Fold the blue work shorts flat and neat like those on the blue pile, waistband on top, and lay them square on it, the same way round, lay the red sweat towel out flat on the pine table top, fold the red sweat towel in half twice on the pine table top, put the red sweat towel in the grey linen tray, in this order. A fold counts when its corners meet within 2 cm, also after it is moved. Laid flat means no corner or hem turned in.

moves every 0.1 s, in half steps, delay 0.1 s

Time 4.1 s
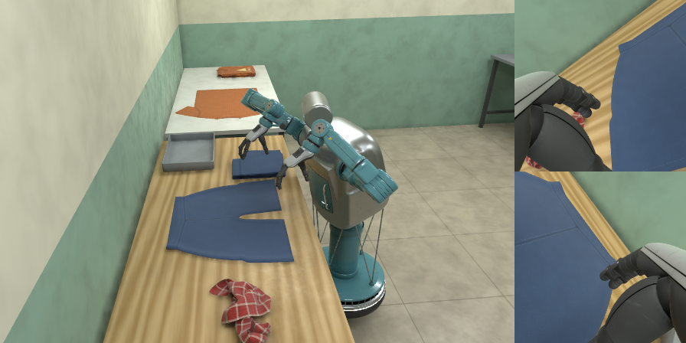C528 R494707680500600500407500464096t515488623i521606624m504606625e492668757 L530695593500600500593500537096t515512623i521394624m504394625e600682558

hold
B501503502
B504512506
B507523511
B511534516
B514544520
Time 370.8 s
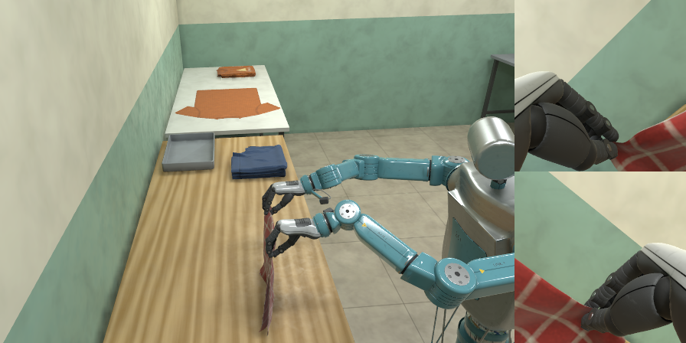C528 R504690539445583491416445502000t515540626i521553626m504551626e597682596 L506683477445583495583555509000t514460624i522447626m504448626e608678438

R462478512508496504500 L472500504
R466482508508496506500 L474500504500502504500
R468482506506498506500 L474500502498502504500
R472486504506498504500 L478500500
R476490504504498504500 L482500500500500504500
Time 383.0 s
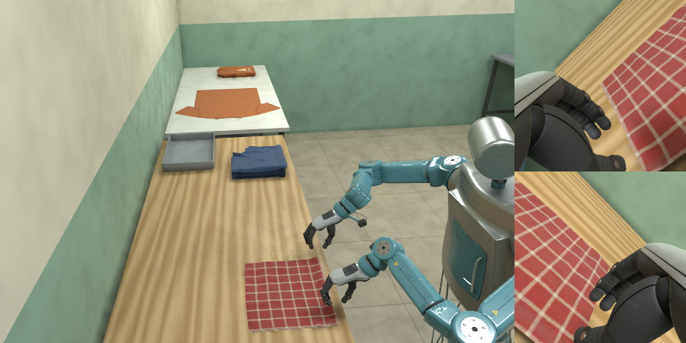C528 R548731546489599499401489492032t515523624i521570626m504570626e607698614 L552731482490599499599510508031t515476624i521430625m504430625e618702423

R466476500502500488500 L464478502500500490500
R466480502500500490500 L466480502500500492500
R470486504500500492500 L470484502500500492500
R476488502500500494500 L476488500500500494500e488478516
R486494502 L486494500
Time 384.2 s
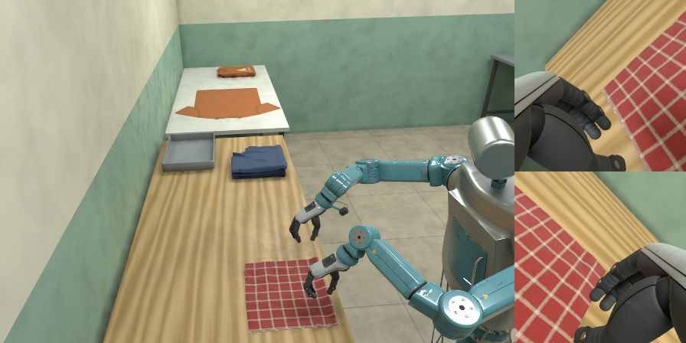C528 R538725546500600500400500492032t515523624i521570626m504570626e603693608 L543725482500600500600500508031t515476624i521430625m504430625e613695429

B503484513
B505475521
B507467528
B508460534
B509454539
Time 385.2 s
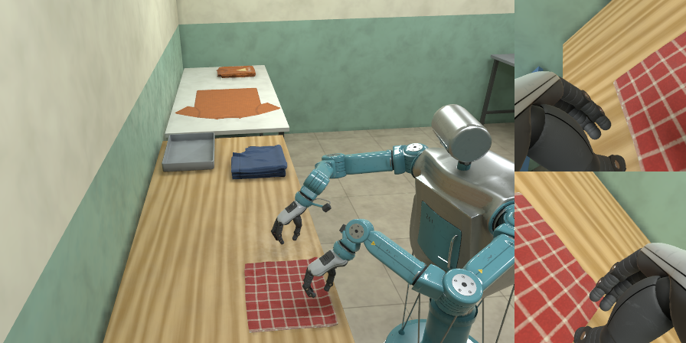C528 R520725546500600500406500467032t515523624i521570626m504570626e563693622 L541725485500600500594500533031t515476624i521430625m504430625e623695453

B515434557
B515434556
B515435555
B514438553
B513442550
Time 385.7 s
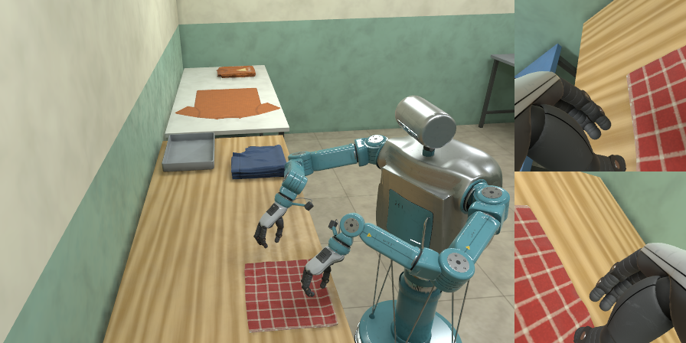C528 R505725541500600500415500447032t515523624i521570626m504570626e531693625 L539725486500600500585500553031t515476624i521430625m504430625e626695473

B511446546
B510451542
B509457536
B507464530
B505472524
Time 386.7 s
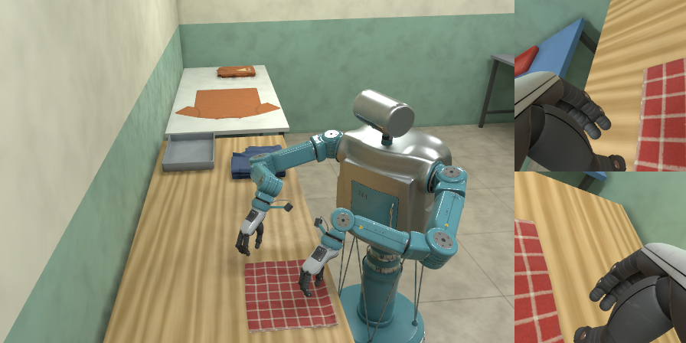C528 R492725533500600500428500430032t515523624i521570626m504570626e503693622 L536725487500600500572500570031t515476624i521430625m504430625e624695491

hold
hold
hold
Rt500501500i500499500 Lt500501500m500499500
R498500496500496500500t500495500i500505500m500505500 L502500506500496500500t500506500i500494500m500494500
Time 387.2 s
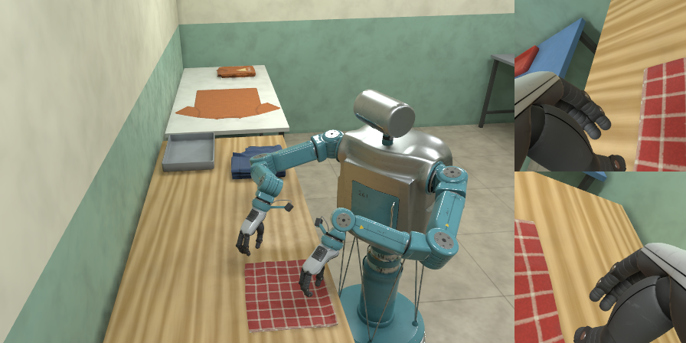C528 R492725533500600500428500430032t515524624i521570626m504570626e503693622 L537725487500600500572500570031t515476624i521430625m504430625e625695491

R496502492500490500500t500492500i500507500m500508500 L502502514500490500500t500508500i500492500m500492500
R496504488500488500500t500493500 L502504518500488500500
R496506488500486500500 L504504520500486500500i500497500
R496506486500484500500 L506506524500484500500
R496508484500482500500 L504510526500482500500
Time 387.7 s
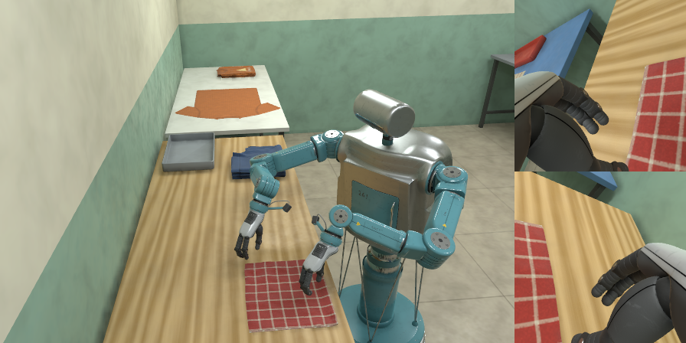C528 R491726530500600500437500422046t515516624i521577626m504578626e503693621 L538726492500600500563500578047t515484624i521422625m504422625e622697492

R494510484498480502500 L504512528500480500500
R496512482498478502500 L506512528500478500500
R498514482500478500500 L506514530500478500500
R498516482500476500500 L506516530500476500500
R498518482498476500500 L506518530500476498500
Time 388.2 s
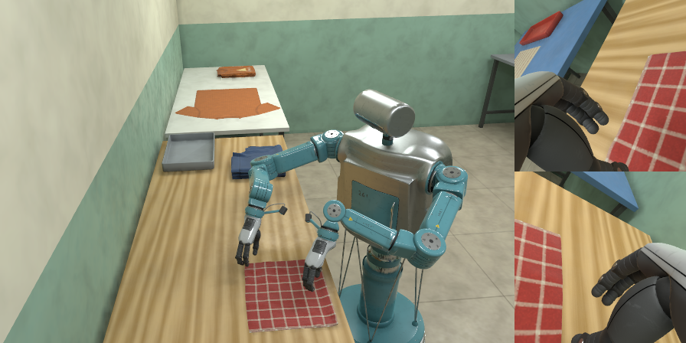C528 R490729525500600500454500411046t515516624i521577626m504578626e504695619 L539730500499600500545500589047t515484624i521422625m504422625e617700496

R500520482498476500500 L506520532500476498500
R502522482500474500500 L508522532500474500500e480502516
R502522482500474500500 L508524530500474500500e482492512
R502526482498476500500 L506526528500476500500e480492514
R506528482498476500500 L506528528500476500500e480494514
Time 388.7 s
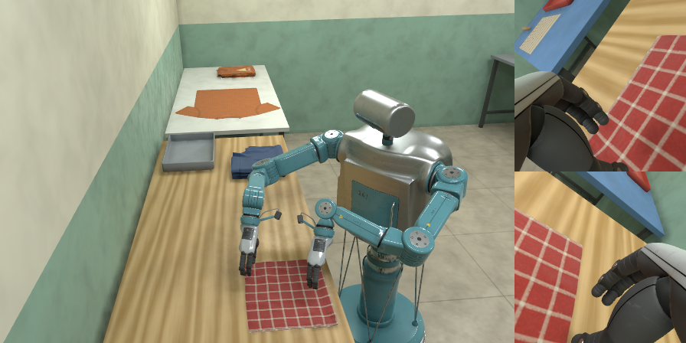C528 R490736520500600499477499403046t515516624i521577626m504578626e506697615 L541736508500600500523500597047t515484624i521422625m504422625e612700501

R506530484500478500500 L506530526500478500500e482496514
R508530486500478500500 L506530526502478498500e482496516
R508530488500480500500 L506530524502480500500e484496516
R508532488500482500500 L506530522500482500500e486496514
R508530488498484500500 L506528518500484500500e486494512
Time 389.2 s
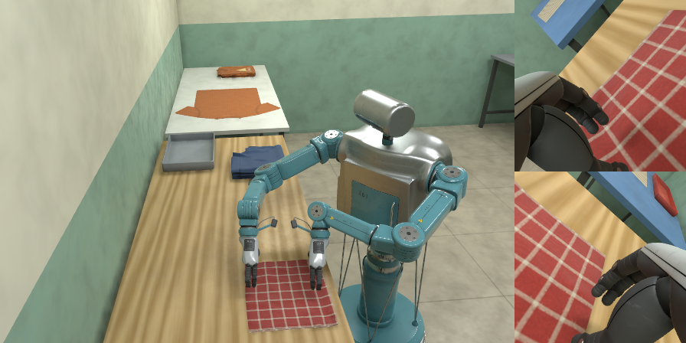C528 R492744517500600499496499400046t515516625i521577626m504578626e509700610 L542744515500600500503500600047t515484624i521422625m504422625e607699505

R508528490498484500500 L504526516500484500500e486494510
R506522494500486500500 L502522514500486500500e488496510
R506518494500490500500 L502520510500490500500e490500510
R504510496 L502510506500494500500
R500504498500498500500
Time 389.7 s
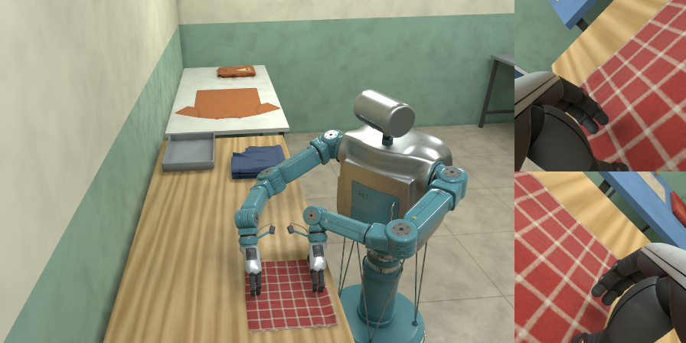C528 R494749515501600498507498400046t515516625i521577626m504578626e511703608 L543749518500600500492500600047t515484624i521422625m504422625e605699507

hold
hold
R502508500 L500510500
R500516500 L500518500e498496500
R500518500 L500518500e498492500
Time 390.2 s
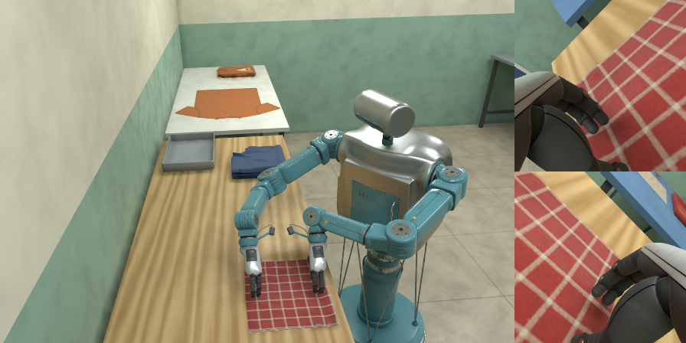C528 R494751515501600498508498400046t515516625i521577626m504578626e511703607 L543751518500600500492500600047t515484624i521422625m504422625e604699507

R500514500 L500512498e498492500
R500510500 L500510500e498492500
R500508500 L500508500498500500500e496490500
R500506500 L500506500e496490500
R500504500 L500504500e498490500
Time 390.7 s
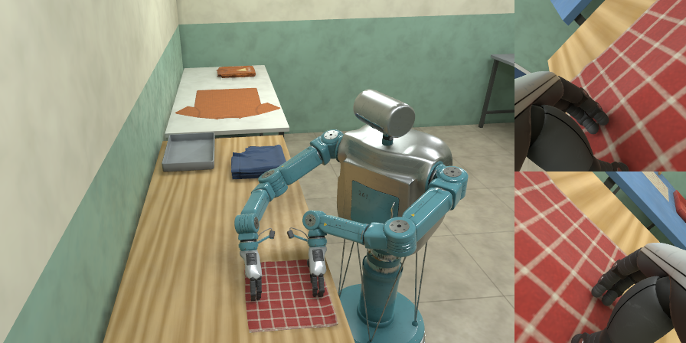C528 R494754515501600498508498400046t515516625i521577626m504578626e512704607 L543754518500600499492501600047t515484624i521422625m504422625e604696507

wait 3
R500504500 L500506498
L500508498
R500504500 Lt501500500
hold
Rt500499500
Lt501499501
Rt500504500i500496500m500497500 Lt501497500i500503500m500502500
Rt500505500i500494500m500495500 Lt501495500i500505500m500505500
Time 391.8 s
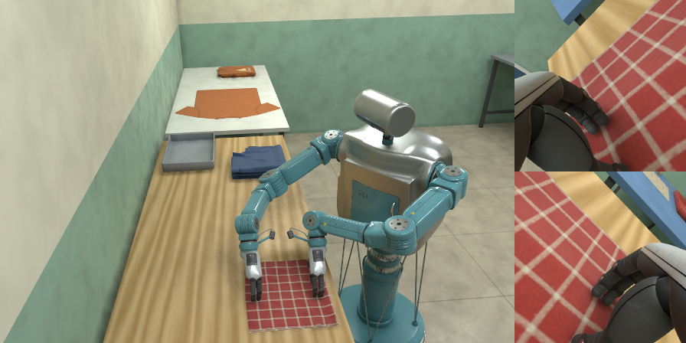C528 R494754515500600498508498400046t515516624i521577626m504578626e512704607 L543754518499600499492501600047t515485624i521423625m504422625e604695507

Ri500494500m500495500
Rt500505500i500495500m500495500 Lt500495500i500505500m500505500
Rm500495500 Li500505500m500505500
Rt500505500 Lt500495500
Rt501503499i500497499m500499499
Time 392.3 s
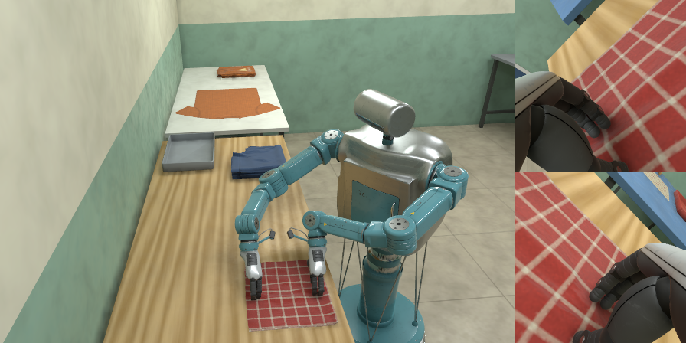C528 R494754515501600498508498400035t515520625i521569626m504570626e512704607 L543754518499600499492501600038t515482624i521429625m504430625e604695507

Rt501509498i500492498m500497499 Lt501495500
Rt501513498i500490498m500496499 Lt501494500
Rt501513498i500491498m500496499 Lt501497500i500502500
Rt500508499m500497500 Lt501491499i500506499m500503500
Rt500502500i500497500m500498500 Lt501486497i500510498m500505499
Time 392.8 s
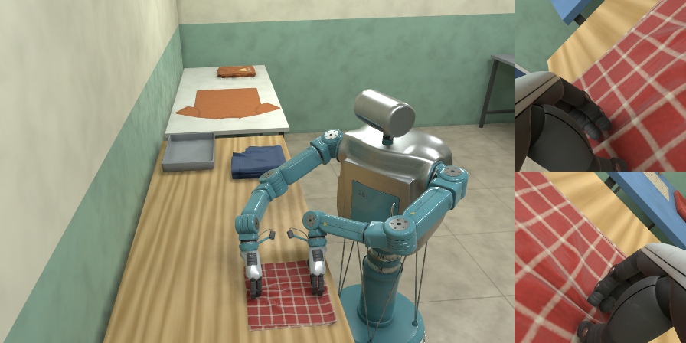C528 R494754515501600498508498400015t516533623i521560624m504566624e512704607 L543754518499600499492501600033t515479625i521431625m504431625e604695507

Rt500498501i500500501 Lt501486497m500505499
Rt500497501 Lt501492498
Rt499497501m500499501 Lt500499500i500501500
Lt500503501i500499501m500501501
Rt499498501 Lt500504501i500498501m500500501
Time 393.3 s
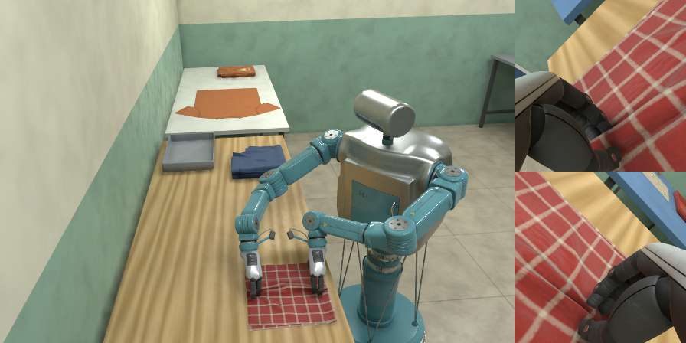C528 R494754515501600498508498400017t515530624i521560624m504564625e512705607 L543754517499600498492502600016t516469623i521440624m504437624e604695507

Ri500500501m500499500
Lm500500501
Lt499503502
Ri500499500m500499500
hold
Lm500501500
Rt500499500i500501500m500501500 Lt500499500i500503500m500503500
Rt500494500i500507500m500506500 Lt500494498i500506499m500504499
Rt500488500i500515500m500512500 Lt501489496i499509497m500505498
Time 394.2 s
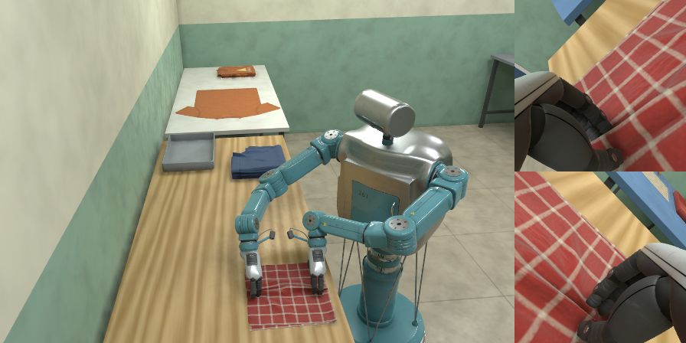C528 R494754515501600498508498400017t515530624i521560625m504563625e512704607 L543754517499600499492501600015t516469624i521440625m504439625e604695507

Rt500487500i500515500m500513500 Lt501489497i499508498m500505499
Rt500488500m500511500 Lm500503499
Rt500491500m500508500
Rt500493500 Lt500493498i500504498m500503499
Ri500501500m500504500 Li500505499
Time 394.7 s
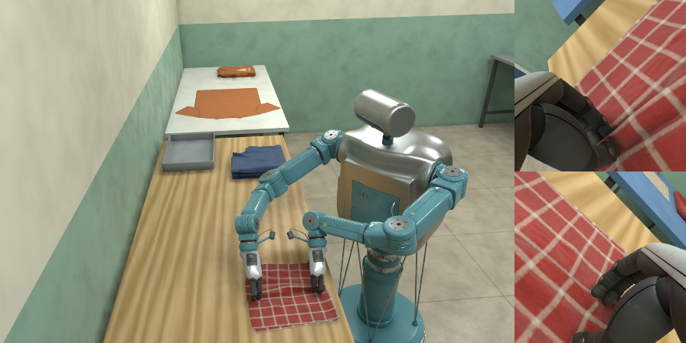C528 R494754515501600498508498400046t515517624i521576625m504579625e512704607 L543754517499600498492502600003t516462622i520446624m504443624e604695507

hold
Rt500497501m500501501 Lm500502500
Rt500503501i500498500 Lt500492498i500506498m500503500
Rt500508500i500495499m500498500
Rt501513498i500492499m500496499 Li500506498
Ri500493499m500495499 Lt500491497i500507498m500503499
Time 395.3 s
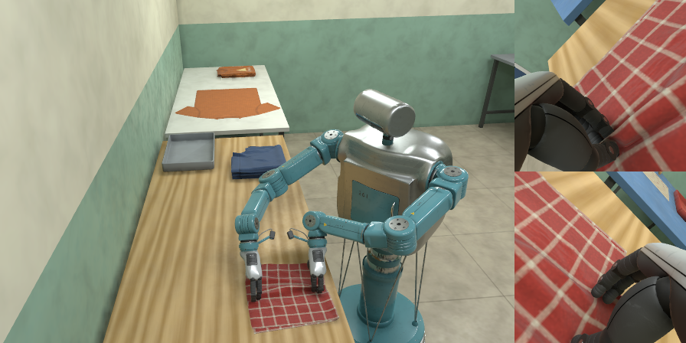C528 R494754515501600498508498400044t515518624i521574625m504580625e512704607 L543754517499600498492502600001t516462623i521446624m504445624e604695507

Rt500506499i500496500
Rt500500501i500499500
Rm500498500 L500506502m500503499
Rt500498501 Lt500490497
hold
Ri500500501m500499501 Li499507497m500504499
hold
Rt499496500i500501500 L500504502
Rt499493501i500506500m500503500 L500500502i499508497
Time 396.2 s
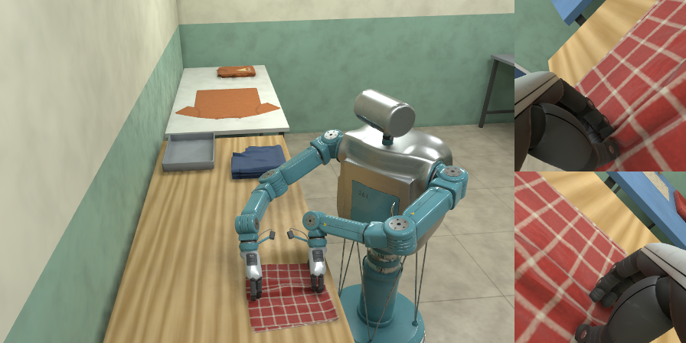C528 R494754515501600498508498400031t516526624i521569625m504574625e512704607 L543754517499600498492502600001t516462623i521446624m504446625e603695507

Rt499489501i500510500m500505500 L500494502
Rt500490500i500510500m500506500 L500488500e498484498
Rt500490500i500506500m500505500 L500486500t501489496e496476496
Rt500492500m500504500 L500486500e496478496
Rt500494500 L500488500e498484498
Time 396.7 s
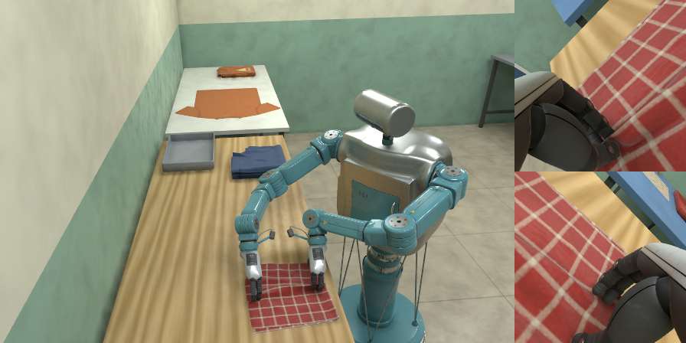C528 R494754515501600498508498400050t515515624i521580625m504580625e512705607 L543752518500600499492501600001t516462623i520446625m504446624e603692507

Rt500494500 L500488500
L500492500
hold
hold
Rt500498500
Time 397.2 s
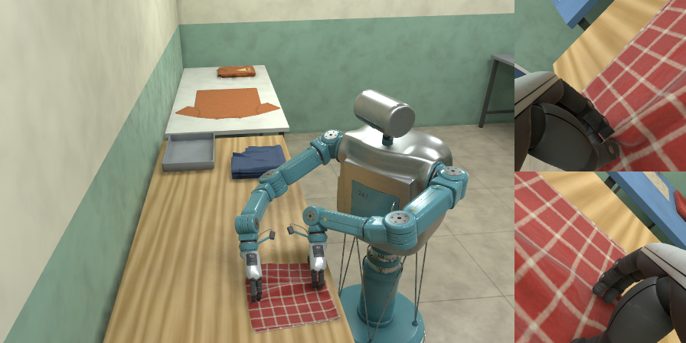C528 R494754515501600498508498400054t515512624i521580625m504581625e512705607 L543750518500600499492501600000t516462623i520446625m504446624e603690507

Rt500505500i500495500m500494500
Rm500490500 L500500500
Rt500505500i500495500m500495500
Rt500505500i500495500m500495500
Ri500495500m500497500
Rt500504500
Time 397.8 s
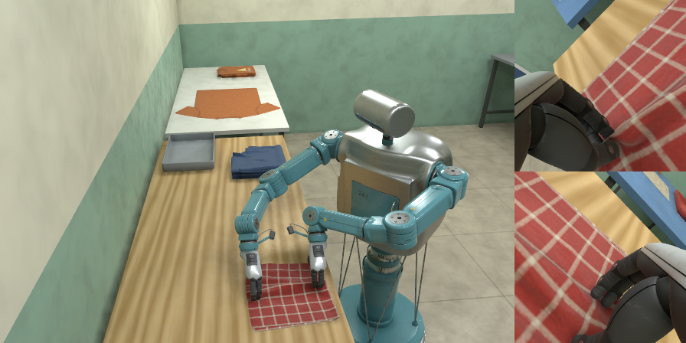C528 R494754515501600498508498400041t515516624i521572625m504573625e512705607 L543749518500600499492501600000t516462623i520446625m504446624e603690507

Rt500504500
Rt500505500
hold
Rt500502500i500498500
Rt501507499i500494499m500497499
Rt501513498i500491498m500495499
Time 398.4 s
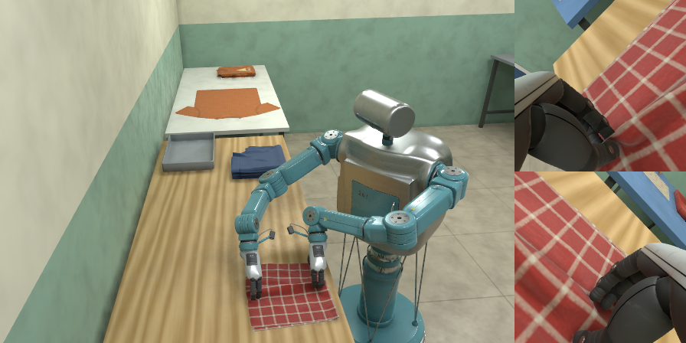C528 R494754515501600499508498400036t515520624i521569625m504572625e512705607 L543749518500600499492501600000t516462623i520446625m504446624e603690507

Rt501514498i500492498m500495499
Rt500508499m500496500
Rt500501500i500499500
Rt500498501i500500501m500498501
Rt500497501i500501501
Rt499497501
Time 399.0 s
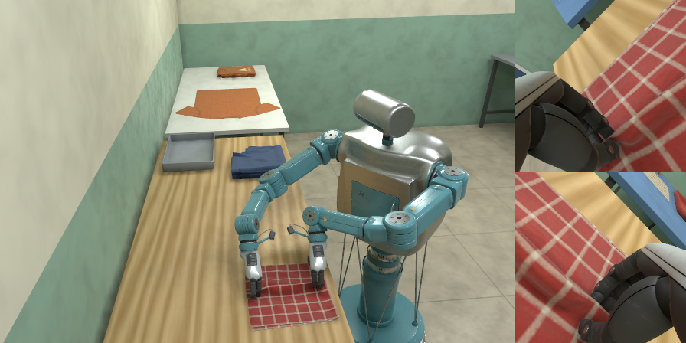C528 R494754515501600498508498400018t515530623i521562625m504564625e512705607 L543750518500600499492501600000t516462623i520446625m504446624e603690507

Ri500500501m500498500
Rt499497501
hold
Rt500502500i500497500m500498500
Rt501508498i500493498m500496499
Rt501512497i500491497m500495499
Rt501511497m500495499
Ri499495499
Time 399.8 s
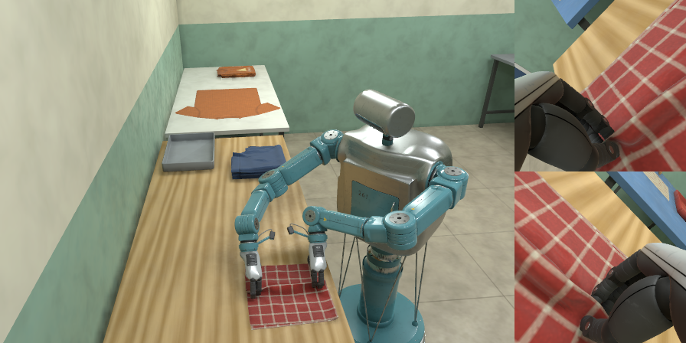C528 R494755515501600498508498400005t516537622i521555623m504559624e512705607 L543750518500600499492501600000t516462623i520446625m504446624e603690507

Rt500506498m500497499
hold
Rt500507498i500495498
Rm500498500
Ri500494498
Rt501507498
Rm500498500
Rt501508498
R500498500i500493498
R500492500 L500498500
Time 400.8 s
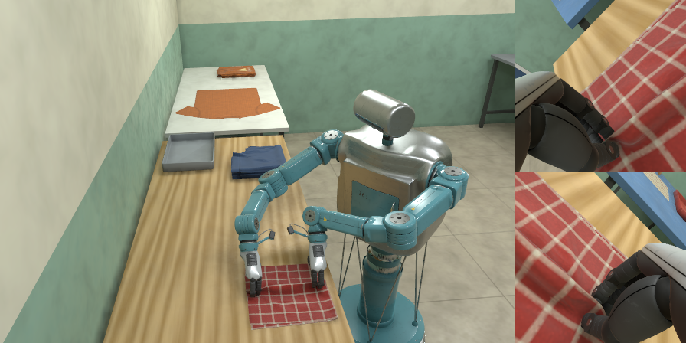C528 R494754515501600498508498400002t516538622i521554624m504555624e512705607 L543750518500600499492501600000t516462623i520446625m504446624e603690507

R500486500t500509497m500497499 L500494500
R500480500 L500492500e498488500
R500476498i499493497 L500492500e498482500
R500472498 L500492500e498480500
R500470498 L500488500e498482500
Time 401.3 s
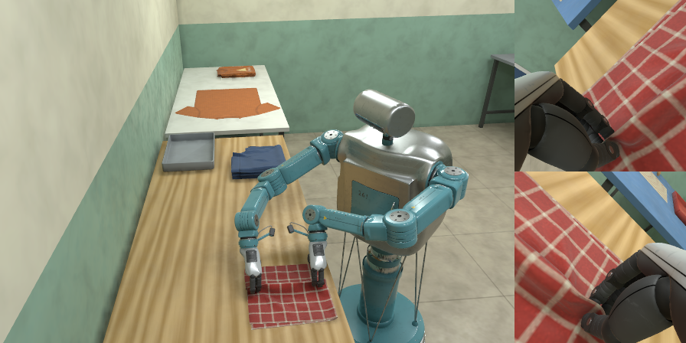C528 R494750515501600498508498400000t516538623i521553624m504554624e511702607 L543748518500600499492501600000t516462623i520446625m504446624e603687506

R500470500 L498484500
R500466500 L500482500
R500464500 L500478500e500480498
R500464500 L500474500e498468500
R500462500 L500472502e498466500
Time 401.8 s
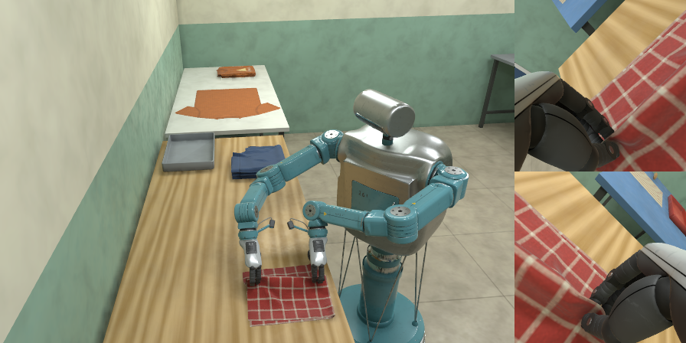C528 R494741514501600498508498400000t516538623i521553624m504554624e510698607 L543743518500600499492501600000t516462623i520446625m504446624e602681506

R500460500 L500468502e500466500
R500462500502500500500 L500466500e500462502
R500460500 L500462500e500460504
R500462500 L500460500
R498462500 L500460500e502468502
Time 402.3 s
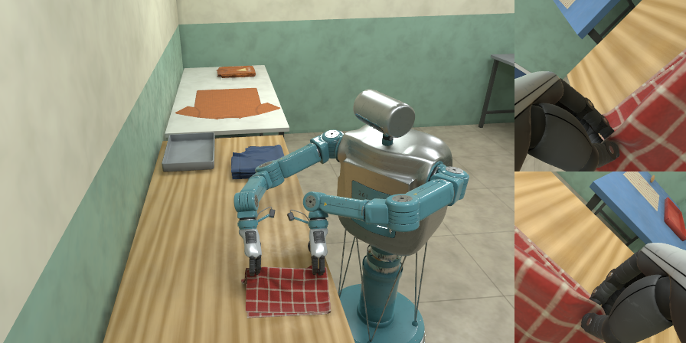C528 R494730514500600499508499400000t516538623i521553624m504554624e509693606 L543734518500600499492501600000t516462623i520446625m504446624e602672507

R500464500 L500460500e502458506
R500466500 L500458500e504458506
R502468500 L500458502e504464506
R500470498 L500464500e502462510
R500472498 L498466500e502466510
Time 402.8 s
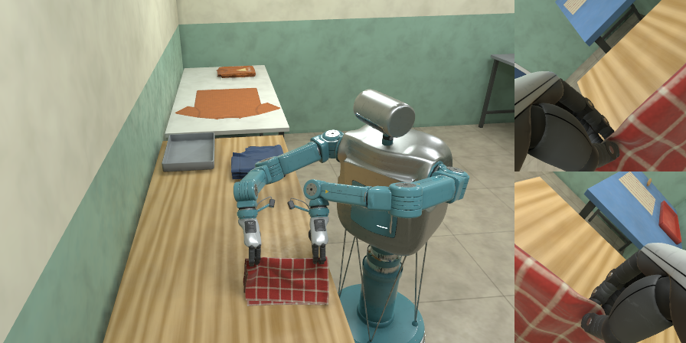C528 R494721514500600499508499400000t516538623i521553624m504554624e509688605 L543722518500600499492501600000t516462623i520446625m504446624e603661508

R500478500 L500468500e504474506
R500480500 L500472500
R500486500 L500480498
hold
L500498500
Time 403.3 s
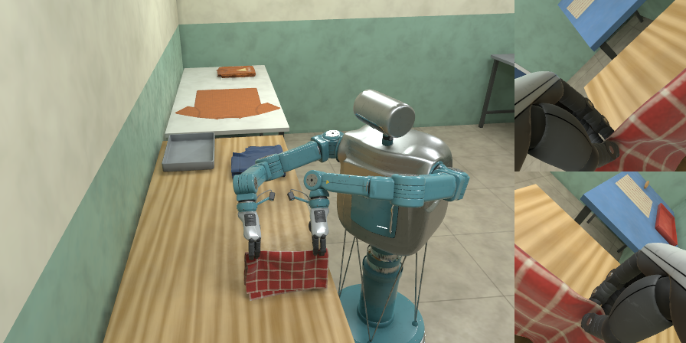C528 R494715514501600499508499400000t516538623i521553624m504554624e509686605 L543715518500600499492501600000t516462623i520446625m504446624e604657509

hold
hold
hold
hold
hold
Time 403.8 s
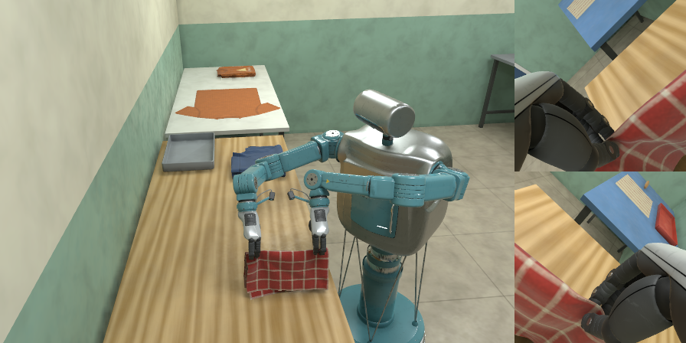C528 R494715514501600499508499400000t516538623i521553624m504554624e509686605 L543715518500600499492501600000t516462623i520446625m504446624e604657509

hold
hold
hold
hold
hold
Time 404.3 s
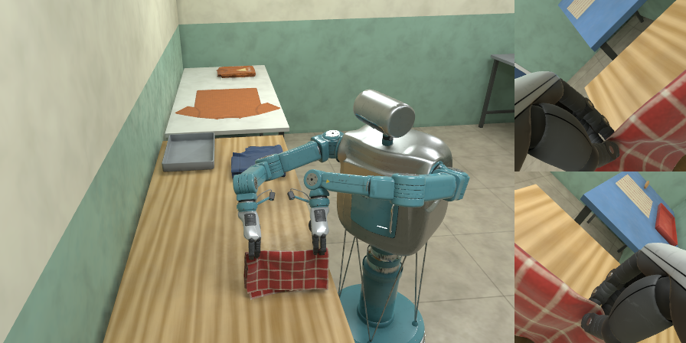C528 R494715514501600499508499400000t516538623i521553624m504554624e509686605 L543715518500600499492501600000t516462623i520446625m504446624e604657509

hold
hold
hold
hold
hold
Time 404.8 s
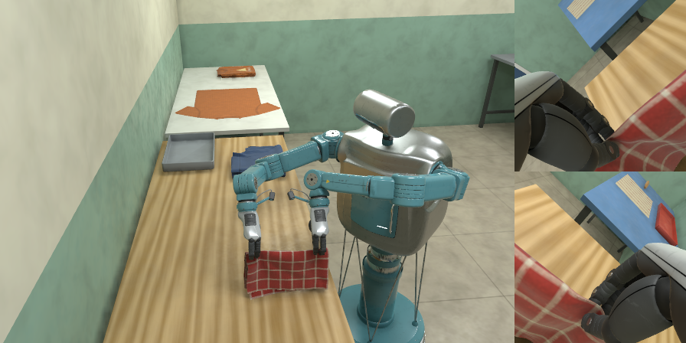C528 R494716514501600499508499400000t516538623i521553624m504554624e509686605 L543715518500600499492501600000t516462623i520446625m504446624e604657509

hold
hold
hold
hold
hold
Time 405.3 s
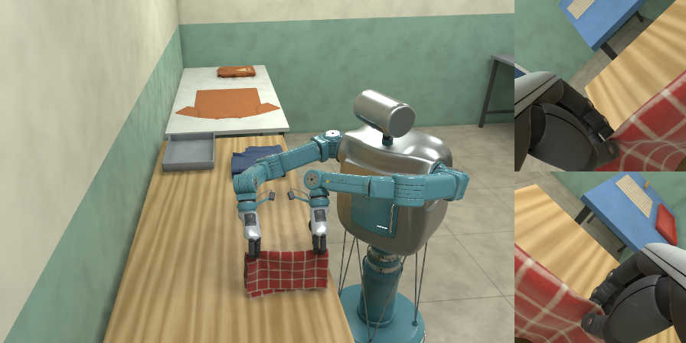C528 R494716514501600499508499400000t516538623i521553624m504554624e509686605 L543715518500600499492501600000t516462623i520446625m504446624e604657509

hold
hold
R500490500e502496500 L500492502e500510496
R500474502498500502500e512490496 L502478502e502516494
R502458502e522476492 L502460500e504510498
R504448502e528462488 L502448500e506500504
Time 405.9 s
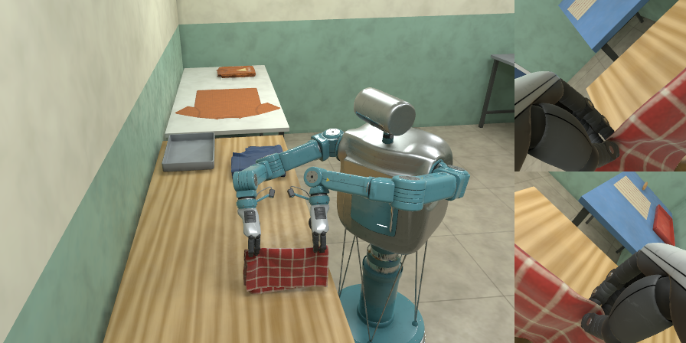C528 R494710514500600498508498400000t516538623i521553624m504554624e511683604 L543710518500600499492501600000t516462623i520446625m504446624e605659508

R502446500e528456484 L502446500498500500500e504496506
R498450500e526456486 L500452500e504488508
R498458500e524456488 L498456500e506478510
R500460500e524454490 L498458500e506470510
R500458500e524452488 L500460500e506466510
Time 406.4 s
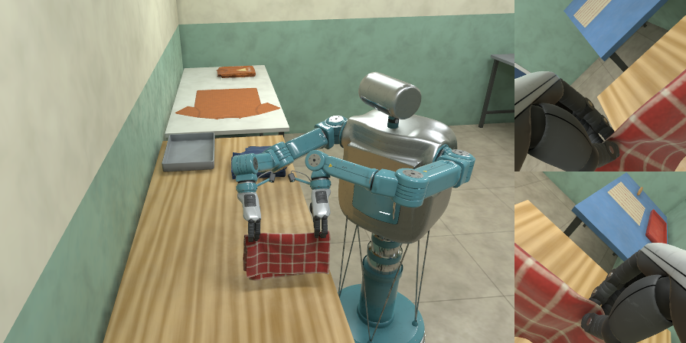C528 R494696515500600498508498400000t516538623i521553624m504554624e518671601 L543697518500600498492502600000t516462623i520446625m504446624e606654511

R498462498e526452486 L500462500e506466510
R500472498e526454486 L498468500e506470510
R500486498502500500500e520470490 L498484498502500500500e504480506
Re512488492
hold
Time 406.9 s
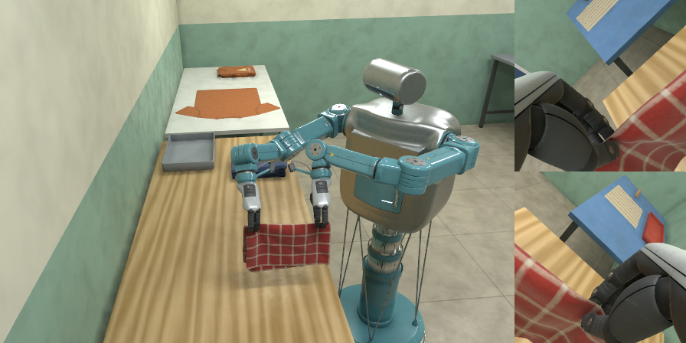C528 R494691514500600499508499400000t516538623i521553624m504554624e524661598 L543691518500600499492501600000t516462623i520446625m504446624e607648513

R498498500
hold
hold
hold
hold
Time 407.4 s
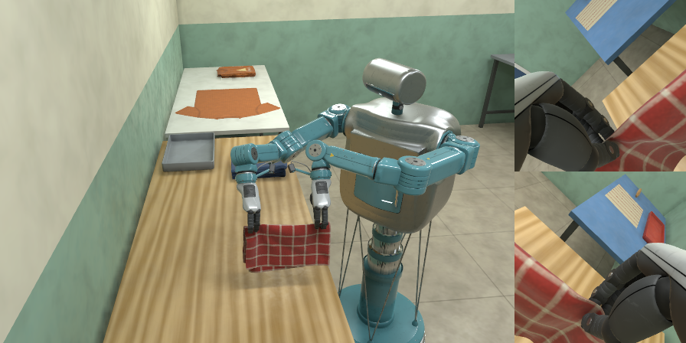C528 R494691514500600499508499400000t516538623i521553624m504554624e524662598 L543691518500600499492501600000t516462623i520446625m504446624e607647513

hold
hold
R500500500
hold
R500500500500502498500
R498504504500504494500 L500496498500504498500
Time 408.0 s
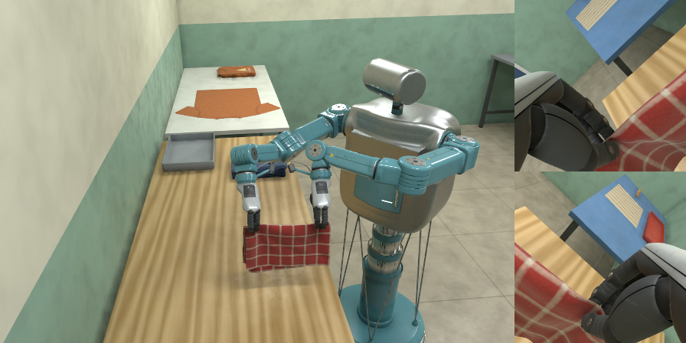C528 R494691514500600499507499400000t516538623i521553624m504554624e524662598 L543691518500600499492501600000t516462623i520446625m504446624e607647513

R498508506500506492500 L498492496500508496500e502484500
R498510508500508490500 L498490496500508494500e502478502
R498510510500510488500 L498488494500508492500e500480504
R500512512500510486500 L498488494500510492500e500480504
R502514512500510484500 L498488494500512492500e504478502
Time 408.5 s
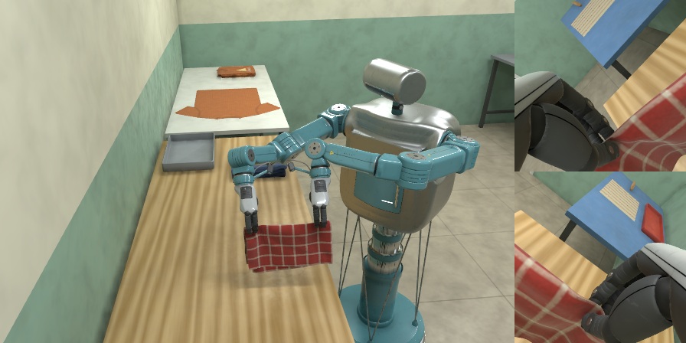C528 R494693517511599499499499400000t516538623i521553624m504554624e522664600 L543688517506600499500501600000t516462623i520446625m504446624e607643514

R502514512500512482500 L498486492500512492500e502476504
R502516514498512482500 L498484492500512492500e502478504
R504518516498514480500 L496484492500514492500e500476506
R506516514498514480500 L496484492498514490500e500476508
R510518514498514480500 L498482490498516490500
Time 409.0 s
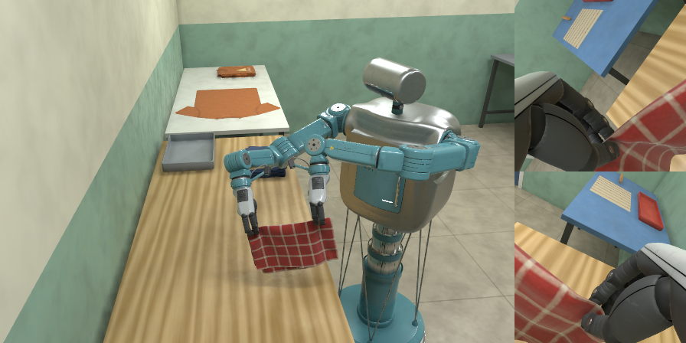C528 R495698520528596495487499401000t516538623i521553624m504554624e521671604 L543684514514599497513501599000t516462623i520446625m504446624e608636515

R514520514496516478500 L498482490498516488500
R516520514496516476500 L498480490498516488500
R518518514494516476500 L496480492498516488500
R520518512494516476500 L496480490496518490500e500480508
R522518510494518476500 L496480490496518490500
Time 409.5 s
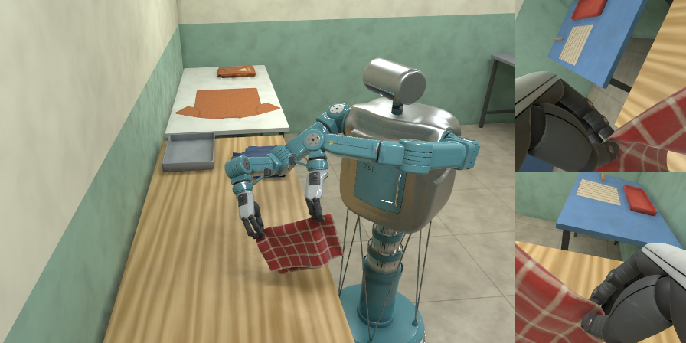C528 R501703524546588486472499404000t516538623i521553624m504554624e521683611 L542679511524597492528501596000t516462623i520446625m504447624e608633517

R526518508492518476500 L498480490496518488500
R528518506490518476500 L498482490496518488500
R530516504490518478500 L496480490494518488500
R532516502490516478500 L496480492494518488500
R532514498488516478500 L498480492494518490500
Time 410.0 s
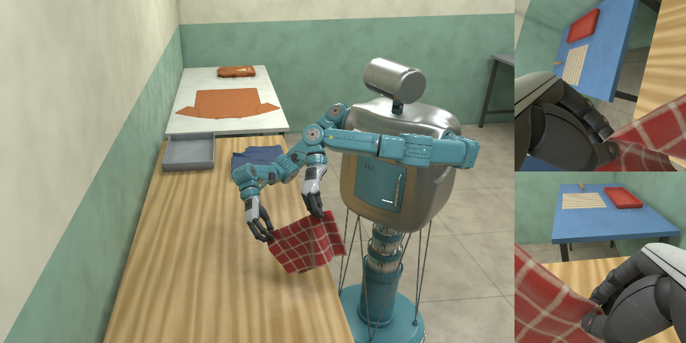C528 R509706525560574470456499410000t516538623i521553624m504554624e525697619 L542673509533593483544501590000t516462623i520446625m504447624e608629519

R534512494488518478500 L498480490494516490500
R534510492488518478500 L498480490494516490500
R534510492488516480500 L498482492494518490500
R534508490486516480500 L498482492494516490500
R532506486486516482500 L498482492494516490500
